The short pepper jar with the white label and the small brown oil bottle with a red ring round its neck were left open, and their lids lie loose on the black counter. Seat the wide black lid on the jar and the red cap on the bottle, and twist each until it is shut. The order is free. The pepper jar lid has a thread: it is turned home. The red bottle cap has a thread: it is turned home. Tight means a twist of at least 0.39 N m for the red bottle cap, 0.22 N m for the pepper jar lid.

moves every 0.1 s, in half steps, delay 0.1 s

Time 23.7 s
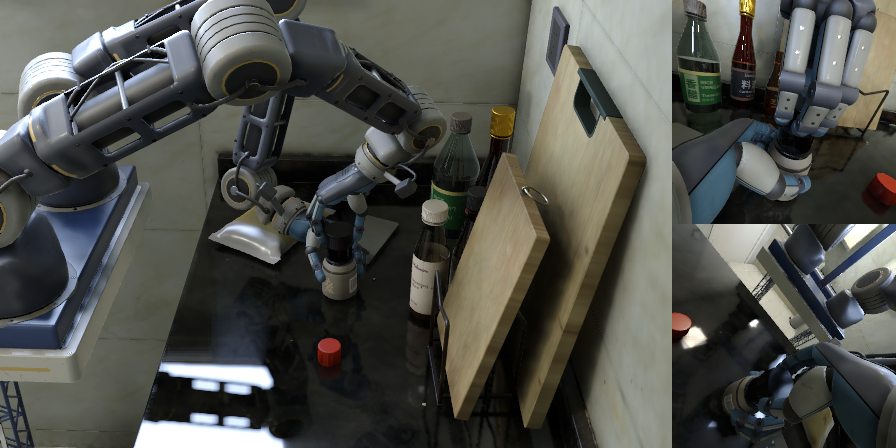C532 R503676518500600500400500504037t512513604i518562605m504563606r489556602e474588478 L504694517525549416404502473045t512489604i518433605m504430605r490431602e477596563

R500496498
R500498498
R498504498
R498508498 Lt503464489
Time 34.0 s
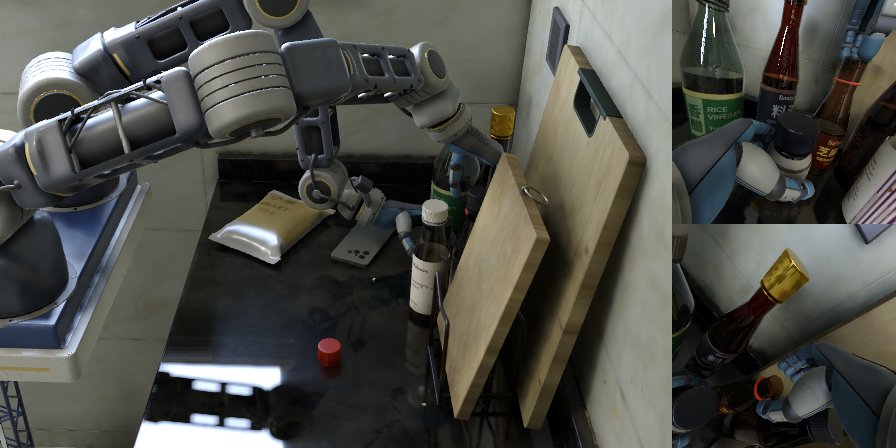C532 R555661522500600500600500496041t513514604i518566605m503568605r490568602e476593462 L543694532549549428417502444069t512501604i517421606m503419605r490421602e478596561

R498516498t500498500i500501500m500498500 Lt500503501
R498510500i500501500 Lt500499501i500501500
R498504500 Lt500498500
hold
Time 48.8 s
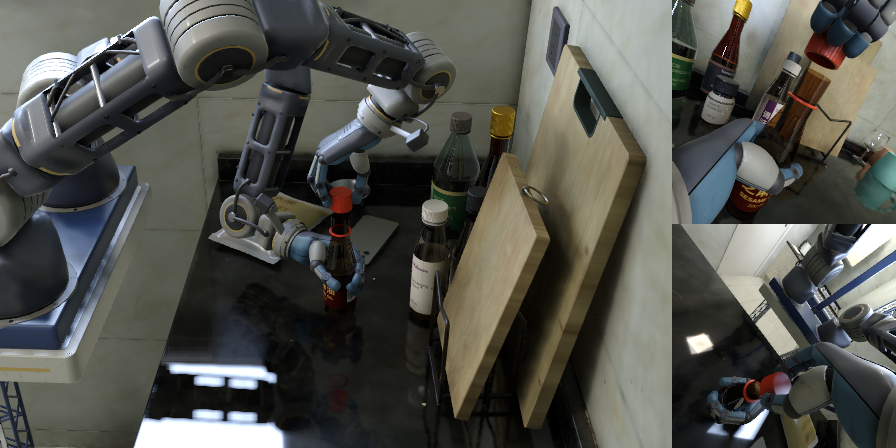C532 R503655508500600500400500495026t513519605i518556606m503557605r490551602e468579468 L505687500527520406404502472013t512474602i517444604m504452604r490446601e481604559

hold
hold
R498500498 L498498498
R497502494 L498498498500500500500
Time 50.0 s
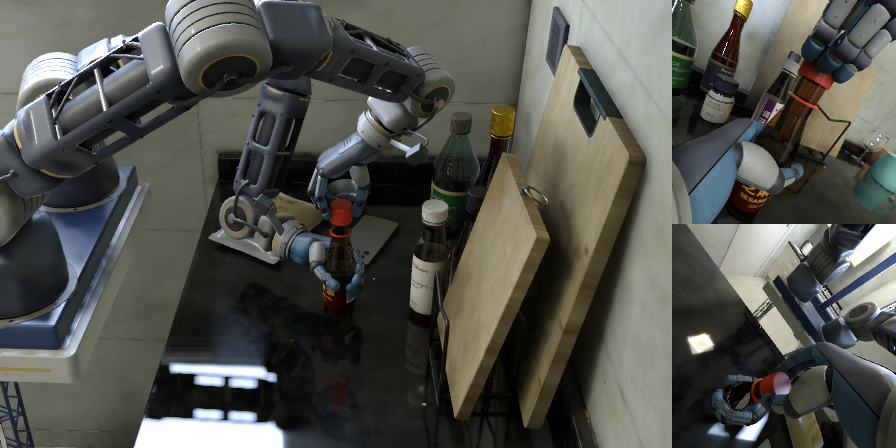C532 R503660506500600500400500494026t513519605i518556606m503557605r490551602e469582467 L505687500527519406404501472013t513474603i518444604m504453604r490446601e481605559

R496510501
R498510500
R498510500
R498508498
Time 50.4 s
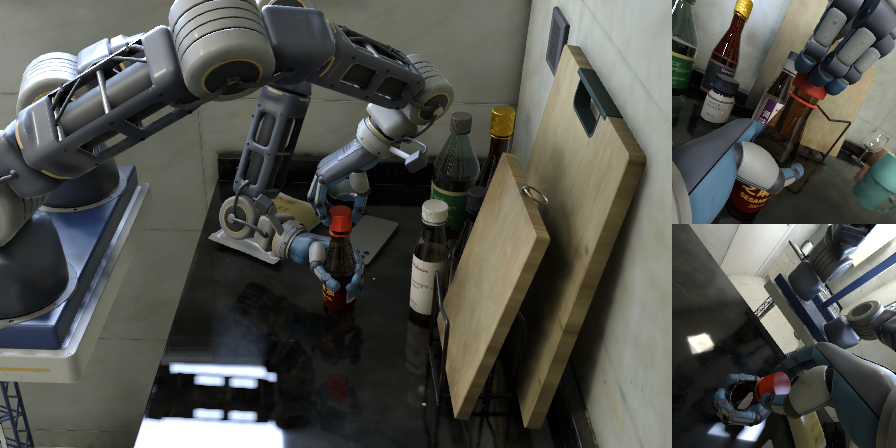C532 R503662507500600500400500494026t513518605i518556606m503557605r490551602e470583467 L505687500527519406404502472013t513474603i518444604m504453604r490446601e481605559

R498506498
R498498500
hold
hold
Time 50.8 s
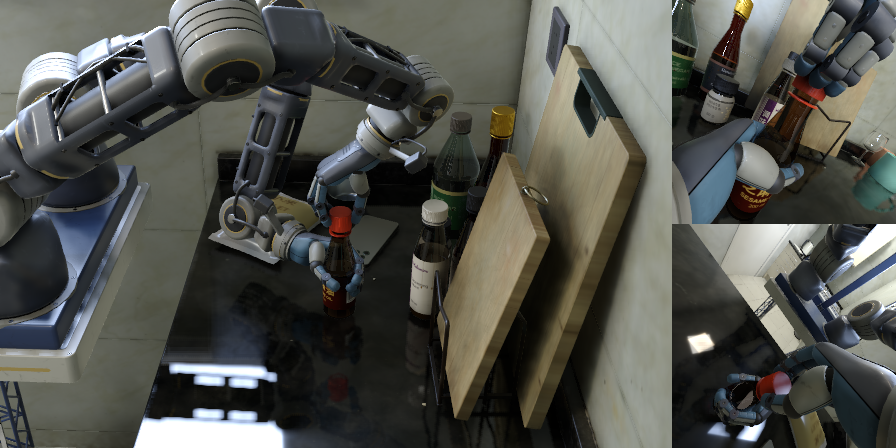C532 R503662507500600500400500494026t513518605i518556605m503557605r490551602e470583467 L505687500528519406404502472013t513474603i518445604m504453604r490446601e482605559

hold
hold
hold
R498500500500504500500t501519495i499489497m501495499
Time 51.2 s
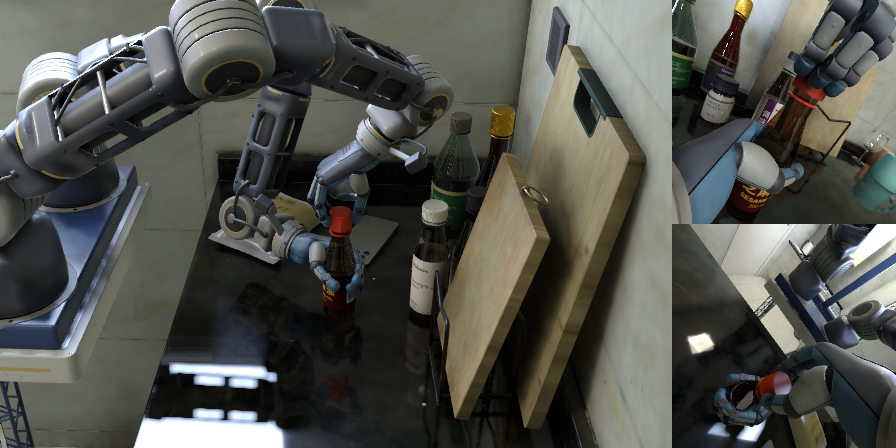C532 R503662507500600500400500494026t513518605i518556605m503557605r490551602e470583467 L505687500528519406404502472013t513474603i518445604m504453604r490446601e482605559

R498498500500534500500t503529489i499483494m501492497
R496498501500568498500t504536484i499478492m501490496
R496498501500584498500m500489496
R496498501502588500500t505536484i498477491m500487495r500499500
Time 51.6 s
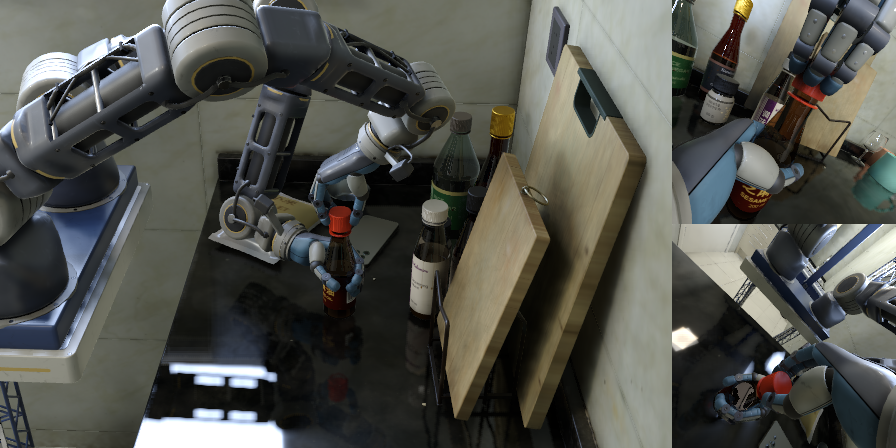C532 R503662507501600499407501536024t512521604i520555605m504558605r490551602e467579462 L505687500527519406404502472013t513474603i518445604m504453604r490446601e481605559

R496500501502580500500
R498500500500556500500
R498500500500536500500
R498500500500528500500 L498498500t502473489
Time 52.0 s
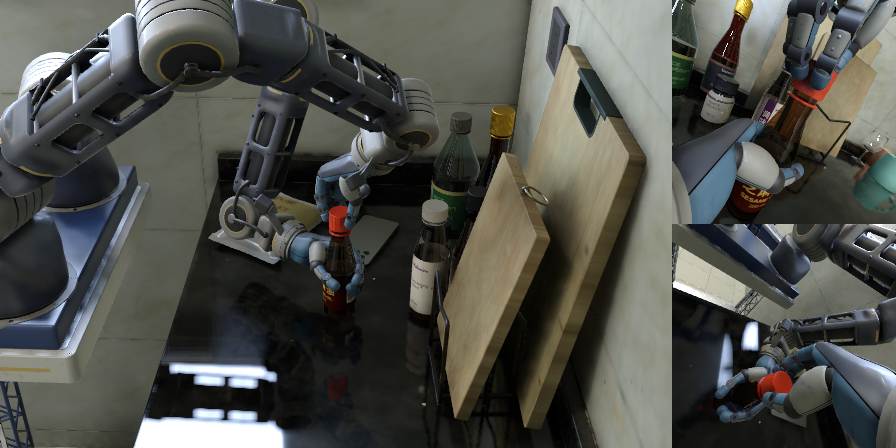C532 R503662507500600499432500573023t512521604i520555605m503558605r490550602e462574456 L505687500527519406404502472013t513474603i518445604m504453604r490446601e481605559

R498500500500528500500
R498500500500528500500
R498500500500528500500
R498500502500540498500
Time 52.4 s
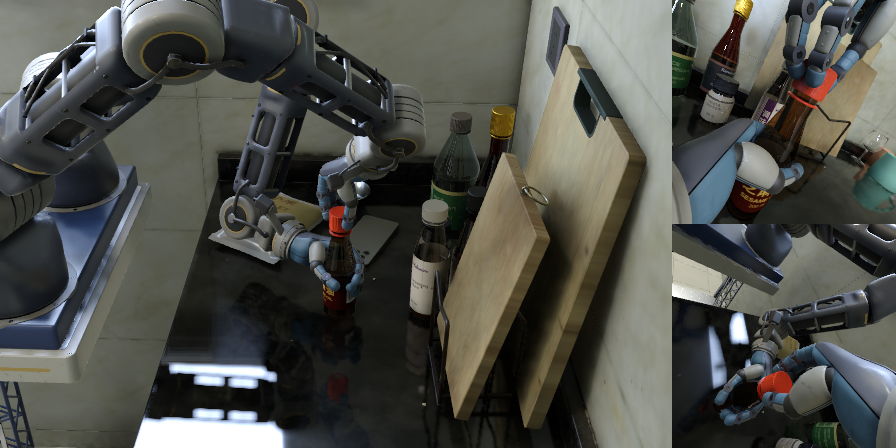C532 R503662507499600500450500586023t512521604i520555605m503558605r490550602e459571454 L505687500527519406404501472013t513474602i518445604m504453604r490446601e481605559

R496500503500562498500t507535484m501486495
R498500502500580500500
R498500502500588500500
R498500500500588500500
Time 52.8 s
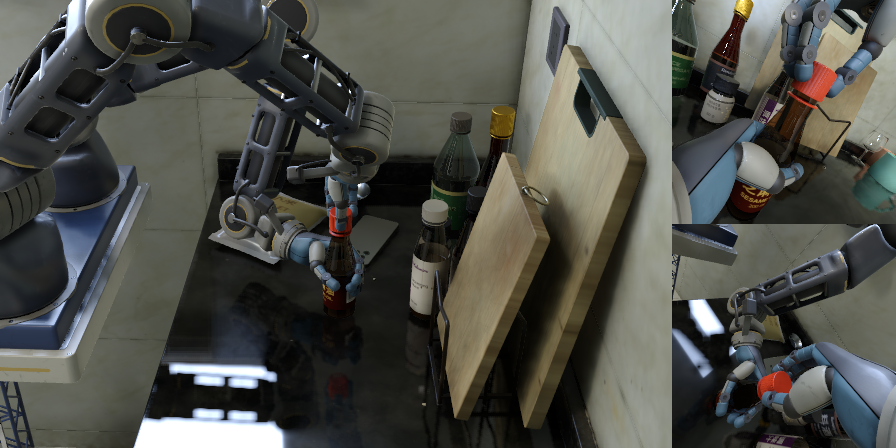C532 R503662508499600500504501600023t513520604i520555605m504558605r490550602e450564453 L505687500527519406404501472013t513474602i518445604m504453604r490446601e481605559

R498500500500586498500
R500500502500586498500
R500500502500586500500
R500500500500588500500
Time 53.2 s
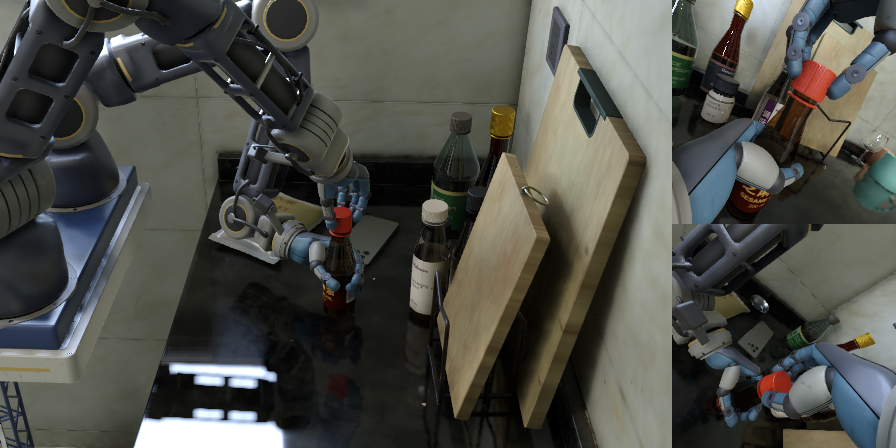C532 R503662508499600500565500576023t513521604i520555605m504558605r490550602e441557456 L505687500527519406404501472013t513474602i518445604m504453604r490446601e481605559

R500500500500588498500
R500500500498586498500
R502500500498586500500
R500500500500586500500
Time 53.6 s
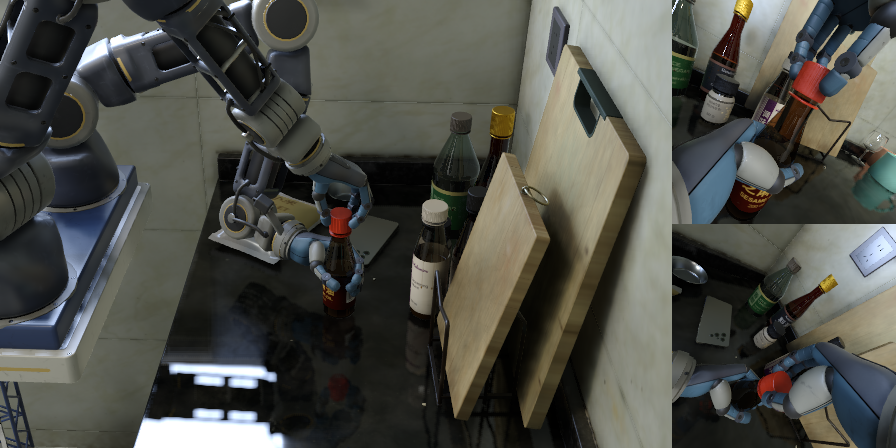C532 R504662508499600500598501520023t513521604i520555605m504558605r490550602e438553467 L505687500527519406404502472013t513474602i518445604m504453604r490446601e481605559

R500500500500586500500
R500500500500588500500
R500500500498588500500
R500500500498586500500
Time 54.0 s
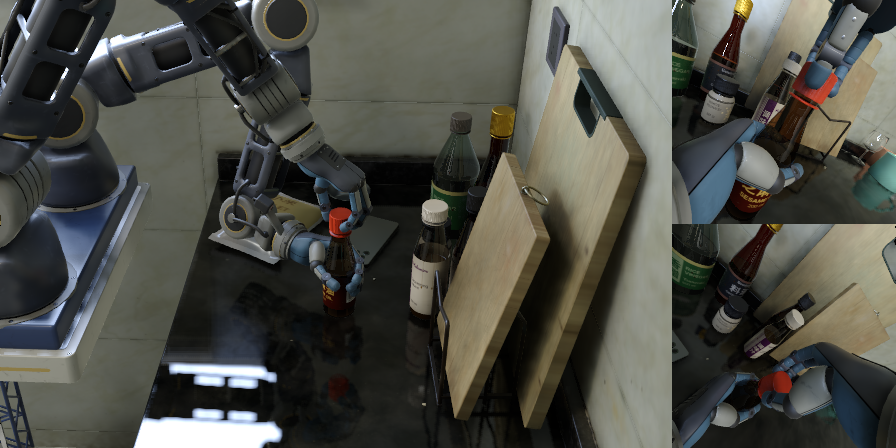C532 R504662507500600500589500455023t513521604i520555605m504558605r490550602e442555477 L505687500527519406404502472013t513474602i518445604m504453604r490446601e481605559

R500500498500586500500
R498500498500584500500t506535484i497476490 L498498498t502473490m500507498r501507497
R498502498500566500500
R498502498500546500500
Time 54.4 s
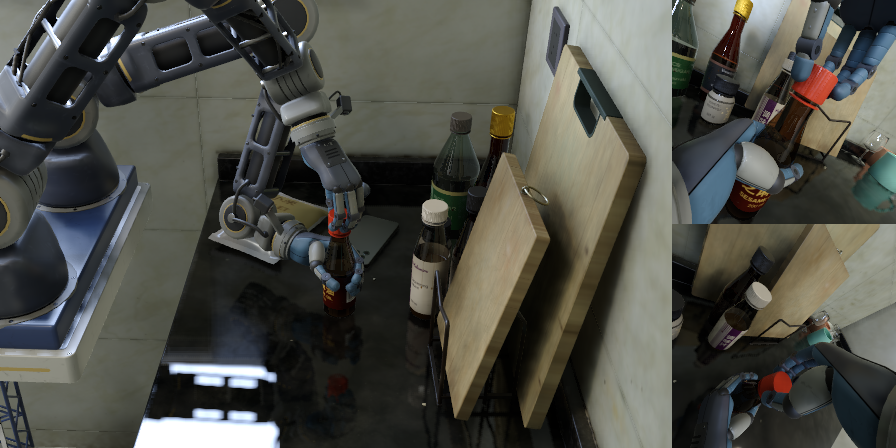C532 R504663507500600501548500413024t514520604i513557605m503557605r490550602e450561483 L505687500527519406404502472014t512475603i518445604m504452604r490446600e481605559

R498500498500536500500i503477492
R498500500500534500500 Lt503473489m500508497r500506498
R500502498500534500500
R500502498500536500500
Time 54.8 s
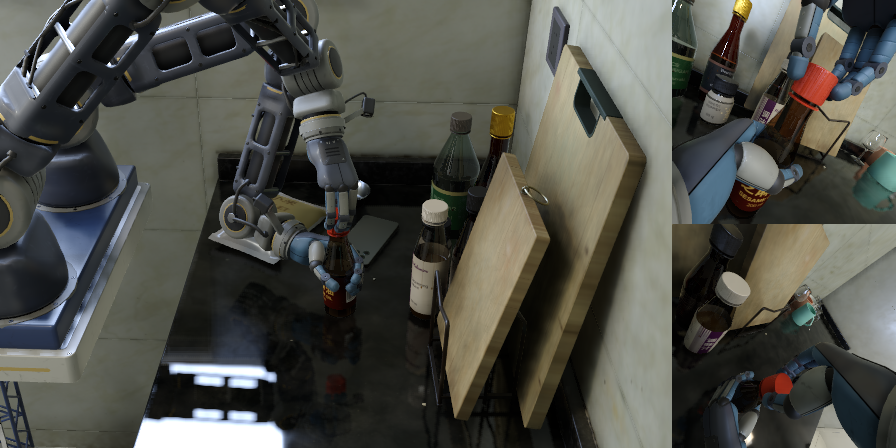C532 R504663507500600500524500403024t510520604i513556605m503557605r490550603e453564485 L505687500527519406404502473013t511474602i518445603m504452604r490446600e481605559

R498500498500536500500i504478492r500494497
R496502499500536500500
R498502498500536500500
R498500498500536500500t513536484r501497499
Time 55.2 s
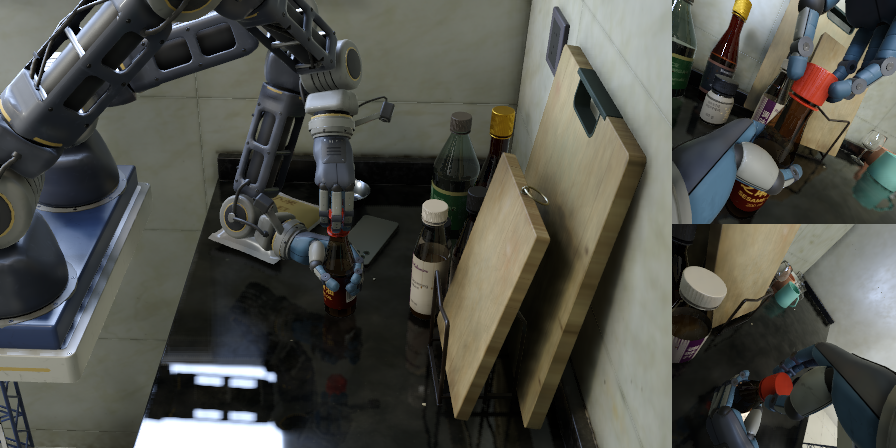C532 R504663507500600500497500400023t507520604i520554605m504558606r489547601e456567487 L505687500527519406404502473013t511474602i518445603m503452604r490446600e481605559

R498500498502526500500i497479491 Lt505473490
R498502500502518500500t516536483
R500500500500514500500
R500500500500512500500t517536483i493479490m499485494
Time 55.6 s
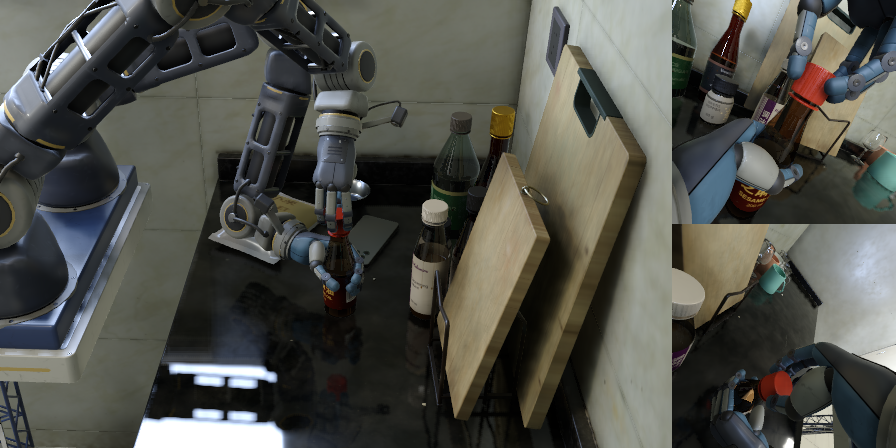C532 R504663507500600500482500402022t506521603i525552605m505558606r490547601e458569487 L505687500527519406404502473013t512474603i518445603m503452604r490446600e481605559

R500502498502512500500
R500502498502514500500t518536483
R498500498500524500500t519537483i497478491r500499500
R498500498500530500500
